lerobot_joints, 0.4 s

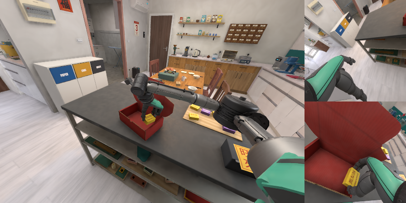R joints 86 45 -73 106 58 -116 124, 511 -213 118, 1 14 -99, 31 -94 -13, 54, tips 16 12 124, 23 81 125, 6 81 125, -10 43 56, -22 42 51. L joints 30 61 7 126 62 -100 28, 448 334 208, 0 0 -100, -100 0 0, 96, tips 15 12 123, 23 -106 124, 6 -106 125, -10 -40 66, -22 -39 60. Torso joints 239. Base. Head -25 25. Camera 143 -39 463, 76 -38 -53, -42 -91 6
{"right_j1.pos": 85.8, "right_j2.pos": 45.5, "right_j3.pos": -73.4, "right_j4.pos": 106.3, "right_j5.pos": 57.6, "right_j6.pos": -115.8, "right_j7.pos": 123.6, "right_grip.pos": 57, "right_thumb_x.pos": 16.1, "right_thumb_y.pos": 11.8, "right_thumb_z.pos": 124.2, "right_index_x.pos": 23.1, "right_index_y.pos": 80.8, "right_index_z.pos": 125.1, "right_middle_x.pos": 6.3, "right_middle_y.pos": 81.3, "right_middle_z.pos": 125.0, "right_ring_x.pos": -10.1, "right_ring_y.pos": 43.2, "right_ring_z.pos": 55.8, "right_little_x.pos": -22.1, "right_little_y.pos": 42.0, "right_little_z.pos": 50.7, "left_j1.pos": 30.1, "left_j2.pos": 61.0, "left_j3.pos": 7.4, "left_j4.pos": 126.0, "left_j5.pos": 62.1, "left_j6.pos": -99.6, "left_j7.pos": 28.0, "left_grip.pos": 100, "left_thumb_x.pos": 15.1, "left_thumb_y.pos": 12.3, "left_thumb_z.pos": 123.0, "left_index_x.pos": 23.2, "left_index_y.pos": -105.6, "left_index_z.pos": 124.3, "left_middle_x.pos": 5.9, "left_middle_y.pos": -106.2, "left_middle_z.pos": 125.3, "left_ring_x.pos": -10.0, "left_ring_y.pos": -40.1, "left_ring_z.pos": 66.2, "left_little_x.pos": -21.6, "left_little_y.pos": -39.1, "left_little_z.pos": 59.6, "t1.pos": 238.8, "forward.pos": 0.0, "left.pos": 0.0, "turn_left.pos": 0.0, "pan.pos": -25.0, "tilt.pos": 25.0}

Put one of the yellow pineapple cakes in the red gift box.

{"right_j1.pos": 94.9, "right_j2.pos": 25.4, "right_j3.pos": -85.1, "right_j4.pos": 75.0, "right_j5.pos": 53.3, "right_j6.pos": -108.1, "right_j7.pos": 111.0, "right_grip.pos": 41, "right_thumb_x.pos": 16.1, "right_thumb_y.pos": 23.8, "right_thumb_z.pos": 123.3, "right_index_x.pos": 23.1, "right_index_y.pos": 74.3, "right_index_z.pos": 124.8, "right_middle_x.pos": 6.0, "right_middle_y.pos": 76.7, "right_middle_z.pos": 124.3, "right_ring_x.pos": -10.3, "right_ring_y.pos": 43.5, "right_ring_z.pos": 55.6, "right_little_x.pos": -21.7, "right_little_y.pos": 42.0, "right_little_z.pos": 50.6, "left_j1.pos": 30.0, "left_j2.pos": 60.9, "left_j3.pos": 7.6, "left_j4.pos": 126.0, "left_j5.pos": 62.2, "left_j6.pos": -99.6, "left_j7.pos": 27.9, "left_grip.pos": 100, "left_thumb_x.pos": 15.0, "left_thumb_y.pos": 12.0, "left_thumb_z.pos": 123.1, "left_index_x.pos": 22.6, "left_index_y.pos": -105.7, "left_index_z.pos": 124.2, "left_middle_x.pos": 5.5, "left_middle_y.pos": -106.2, "left_middle_z.pos": 125.3, "left_ring_x.pos": -10.0, "left_ring_y.pos": -40.2, "left_ring_z.pos": 66.3, "left_little_x.pos": -21.3, "left_little_y.pos": -38.4, "left_little_z.pos": 59.8, "t1.pos": 238.9, "forward.pos": -0.1, "left.pos": -0.1, "turn_left.pos": 0.0, "pan.pos": -25.0, "tilt.pos": 25.0}
